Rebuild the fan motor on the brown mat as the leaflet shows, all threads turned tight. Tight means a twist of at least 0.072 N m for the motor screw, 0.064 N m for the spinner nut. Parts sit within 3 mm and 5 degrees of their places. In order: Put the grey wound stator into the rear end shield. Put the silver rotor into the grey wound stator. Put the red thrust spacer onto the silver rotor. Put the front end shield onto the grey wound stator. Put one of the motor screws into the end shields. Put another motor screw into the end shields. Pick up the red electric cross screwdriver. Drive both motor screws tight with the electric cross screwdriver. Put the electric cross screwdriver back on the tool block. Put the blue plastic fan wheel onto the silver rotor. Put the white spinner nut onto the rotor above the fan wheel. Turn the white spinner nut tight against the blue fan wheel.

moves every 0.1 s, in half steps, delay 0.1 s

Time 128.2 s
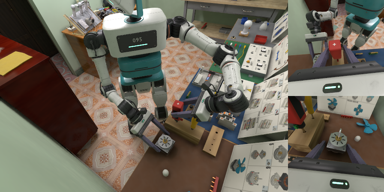C549 R507684328566563458446500416090e424670414 L523648353441572537551498586062e585608399

L504506498480500469500
L504504498480502471500
L504504498480502471500
L504504498480500471500
L504502498482500471500
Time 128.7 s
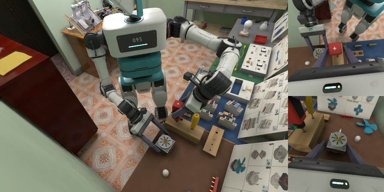C549 R507684328566563458446500416090e424670414 L524649352465591522551499586062e587601400

L504500498482500471500
L504500498480502469500
L504500498480502469500
L504500498480500471500
L504500498483500473500
